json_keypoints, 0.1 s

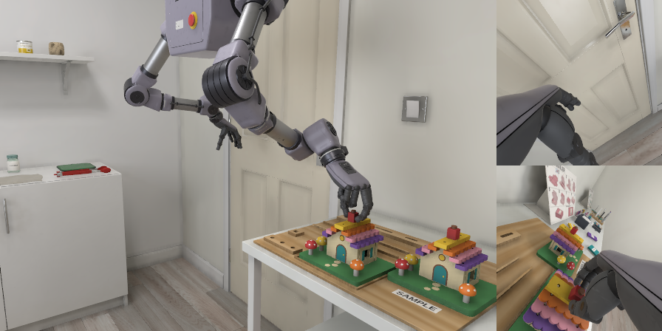R 132 -476 939, 0 -2 -100, -1 -100 2, 26, tips 14 27 124, 22 68 125, 5 68 125, -12 43 56, -28 40 51. L 329 387 997, 0 1 -100, -100 0 0, 96, tips 15 12 123, 26 -105 124, 5 -106 125, -16 -106 122, -40 -102 103. Base. Camera -639 -1058 1237, 59 79 -18, 80 -60 1
{"right": {"points": [132.3, -473.4, 1059.1, 132.2, -453.6, 938.5, 131.9, -499.2, 939.7], "thumb": [14.0, 27.3, 123.9], "index": [22.3, 67.7, 124.8], "middle": [5.0, 68.2, 125.0], "ring": [-11.8, 42.8, 55.7], "little": [-27.7, 40.0, 51.2]}, "left": {"points": [328.9, 385.8, 1117.0, 270.7, 386.7, 997.1, 386.7, 386.7, 996.9], "thumb": [15.0, 12.0, 123.1], "index": [25.9, -105.4, 124.4], "middle": [5.0, -106.2, 125.3], "ring": [-16.1, -106.3, 121.7], "little": [-39.7, -102.0, 103.2]}, "base": [0.0, 0.0, 0.000]}

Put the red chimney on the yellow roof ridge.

{"right": {"points": [132.3, -473.4, 1061.6, 132.2, -450.6, 941.0, 131.9, -502.2, 942.2], "thumb": [15.0, 22.8, 123.9], "index": [22.3, 71.1, 124.8], "middle": [5.0, 71.6, 125.0], "ring": [-11.8, 40.2, 62.9], "little": [-27.7, 39.1, 54.6]}, "left": {"points": [328.8, 385.7, 1117.0, 270.6, 386.6, 997.1, 386.6, 386.6, 996.9]}, "base": [0.0, -0.2, 0.000]}
